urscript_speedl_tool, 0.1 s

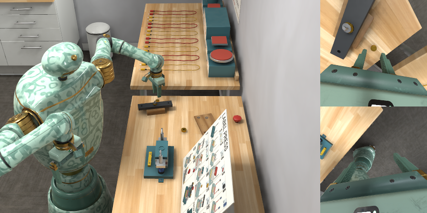R -345 1004 955, 0 100 0, -55 0 -84, 110. L -54 1287 1804, 1 100 -1, -50 1 87, 40. Base. Camera 2147, -2 61 79, 100 3 0

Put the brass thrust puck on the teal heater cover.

speedl(in_tool([0.000, 0.000, 0.000, 0.00, 0.00, 0.00]), a=5) # right
rq_move(0) # right
speedl(in_tool([0.000, 0.005, 0.037, -0.03, 0.01, -0.02]), a=5) # left
rq_move(161) # left
set_base([0.000, 0.000, 0.00])
